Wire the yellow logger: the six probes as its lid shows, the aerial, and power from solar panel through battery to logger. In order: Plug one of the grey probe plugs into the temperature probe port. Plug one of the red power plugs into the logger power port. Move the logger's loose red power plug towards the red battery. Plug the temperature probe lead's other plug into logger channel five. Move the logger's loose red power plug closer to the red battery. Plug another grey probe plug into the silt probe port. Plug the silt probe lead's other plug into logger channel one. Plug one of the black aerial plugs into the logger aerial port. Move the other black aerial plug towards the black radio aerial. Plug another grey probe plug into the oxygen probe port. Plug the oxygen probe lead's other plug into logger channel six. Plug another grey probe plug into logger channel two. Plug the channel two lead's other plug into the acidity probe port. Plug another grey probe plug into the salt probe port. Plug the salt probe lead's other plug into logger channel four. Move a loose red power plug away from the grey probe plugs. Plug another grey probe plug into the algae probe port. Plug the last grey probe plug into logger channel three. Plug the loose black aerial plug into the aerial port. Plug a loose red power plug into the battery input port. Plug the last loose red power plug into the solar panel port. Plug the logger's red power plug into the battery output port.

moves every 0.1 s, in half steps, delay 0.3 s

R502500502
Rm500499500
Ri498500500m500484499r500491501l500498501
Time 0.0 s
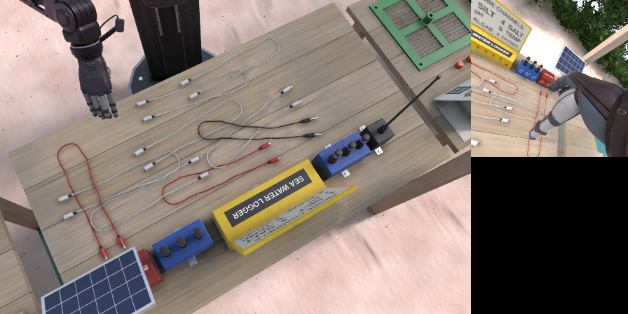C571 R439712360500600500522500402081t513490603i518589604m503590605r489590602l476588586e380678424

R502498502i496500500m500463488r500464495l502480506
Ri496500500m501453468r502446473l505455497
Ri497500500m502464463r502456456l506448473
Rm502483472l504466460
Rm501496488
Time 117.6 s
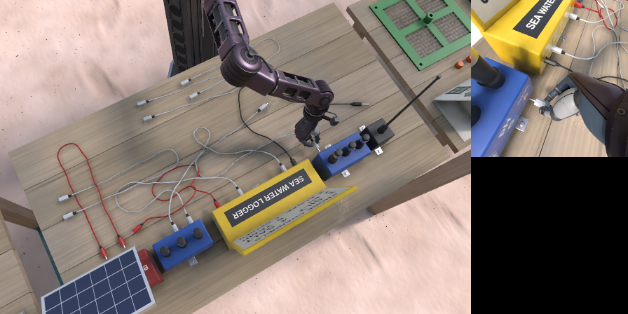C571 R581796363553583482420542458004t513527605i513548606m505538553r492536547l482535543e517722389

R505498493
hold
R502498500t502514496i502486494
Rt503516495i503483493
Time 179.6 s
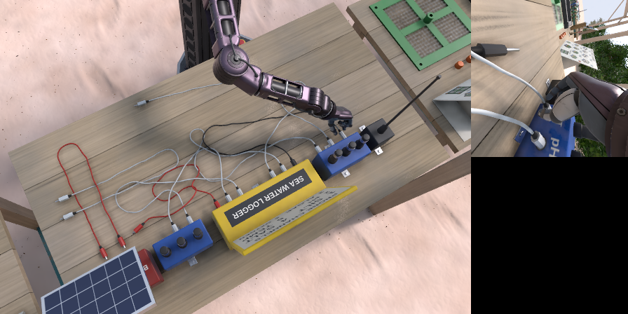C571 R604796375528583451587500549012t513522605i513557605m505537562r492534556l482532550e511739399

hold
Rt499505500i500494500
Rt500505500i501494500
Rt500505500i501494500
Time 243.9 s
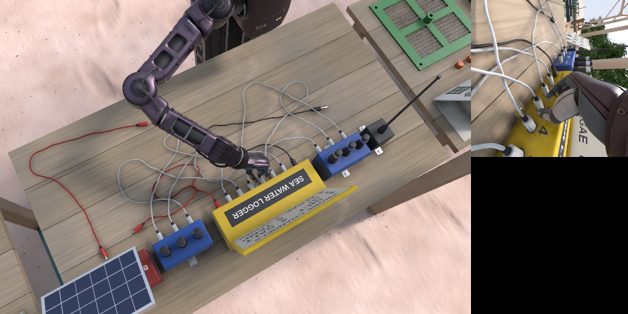C571 R536790333528581448588500548015t514521604i513561605m505537556r491535550l482534545e451738377

R499494506m500500502r500500502l500500501
R502498502m500500502l500500501
Rl500500501
hold
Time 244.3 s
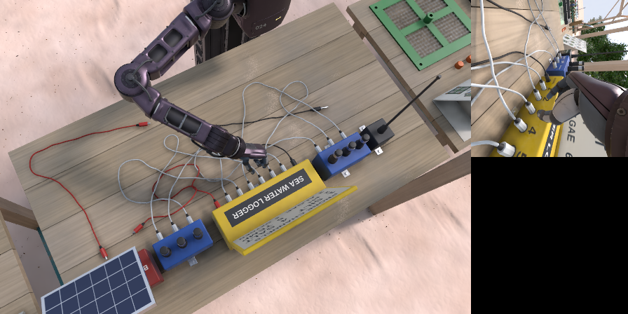C571 R534783337528581448588500548015t513520604i513559605m506537561r491534554l482534548e447735381

Rl501500501 B498501503
B491506513
B480514527
Rl500499501 B469521542
B459527554
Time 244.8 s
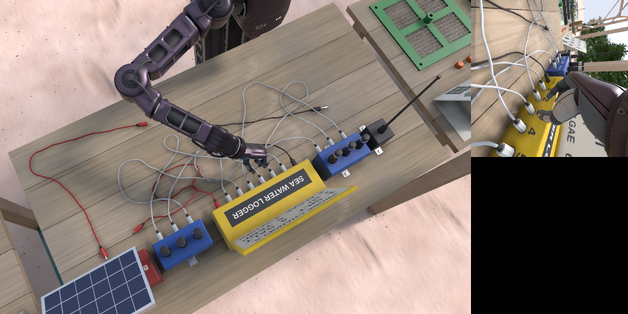C571 R535783338529581448588500548015t513520604i513559605m506536562r491534555l482534549e447734381

B452531563
B447534570
B444535574
B444536575
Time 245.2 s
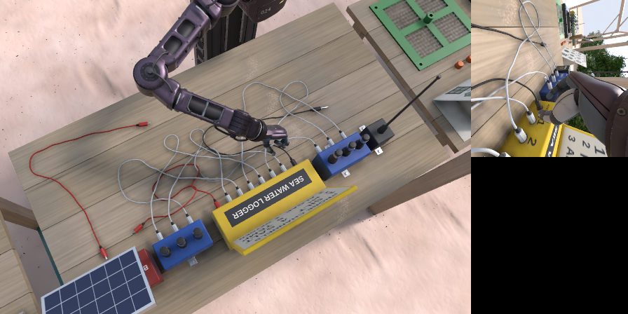C571 R553783357535581452581500559015t513520604i513559605m506536563r491534555l482533550e458734386

B446535572
B450532567
B455528560
B464523548
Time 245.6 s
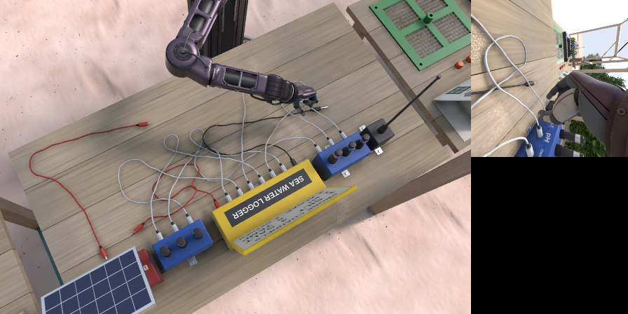C571 R577783392544581461567500575015t513520604i513559605m506536563r491534555l482533550e478734401

B474518536
B485511521
hold
hold
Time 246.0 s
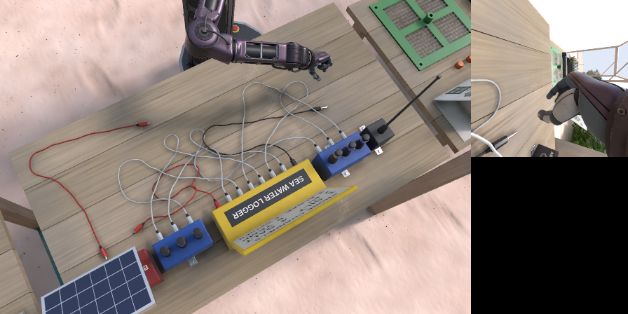C571 R589783422550581468554500584015t513520604i513559605m506536563r491534555l482533550e491734416

hold
hold
hold
hold
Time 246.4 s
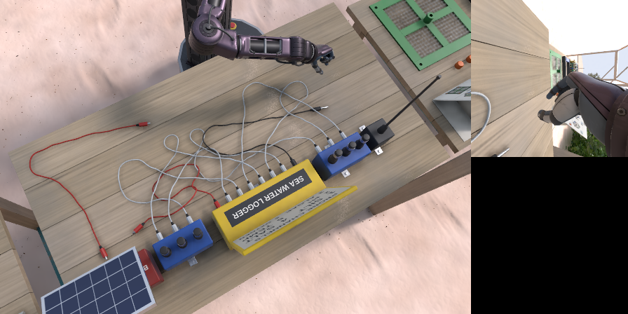C571 R591783425551581470552500586015t513520604i513559605m506536563r491534555l482533550e494734419

hold
hold
R498500496500510504500
R495500492501524510500
R492500483506544520500
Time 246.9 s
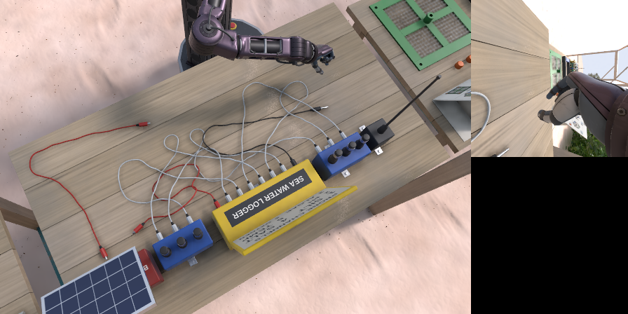C571 R591783426551581470552500586015t513520604i513559605m506536563r491534555l482533550e494734419

R489498473511562527500
R488500463515576533500
R488498459519584532500
R485500455523588530500
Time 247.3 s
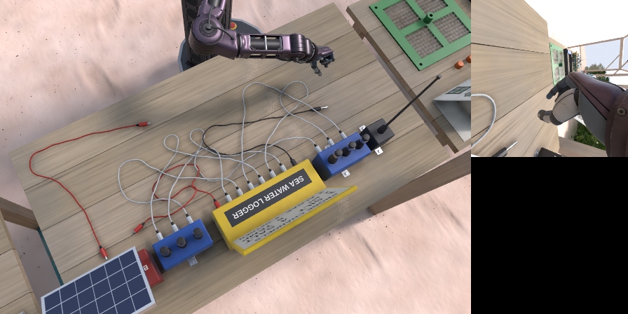C571 R590783424541584464563502577015t513520604i513559605m506536563r491534555l482533550e494734419

R483500455526586523500
R483502455530588519500
R481502456533588513500
R479502456534588501500
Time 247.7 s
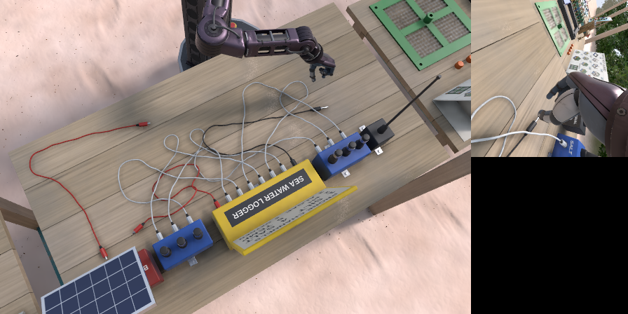C571 R586784416501593464593512535015t513520604i513559605m506536563r491534555l482533550e499734418

R478500458533588489500
R476502458528588479500
R474502460523588472500
R474502464517586466500
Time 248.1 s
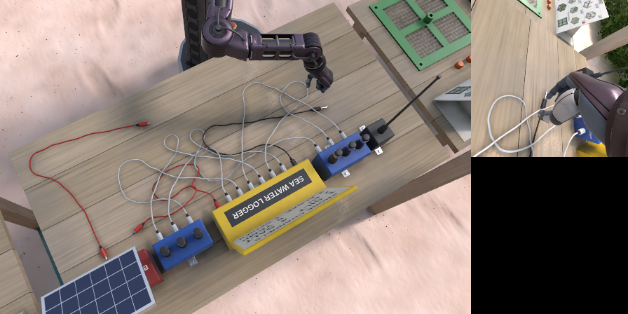C571 R582785407480598492597519482015t513520604i513559605m506536563r491534555l482533550e501734418

R475502466513586465500
R475504468508582463500
R479508470504578463500
R488516479501562470500
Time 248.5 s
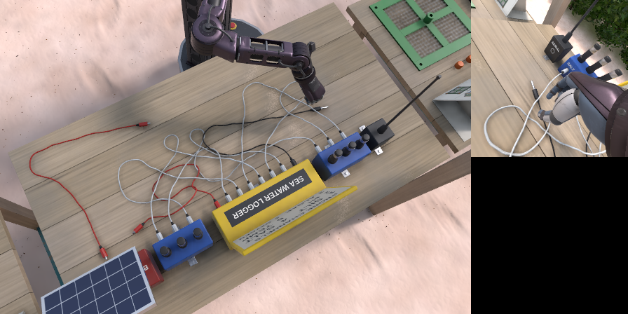C571 R577785399504598517568510428015t513520604i513559605m506536563r491534555l482533550e491733420

R499524488500546478500
R506526495499526488500
R510522501e514502495
R506512501e510498497
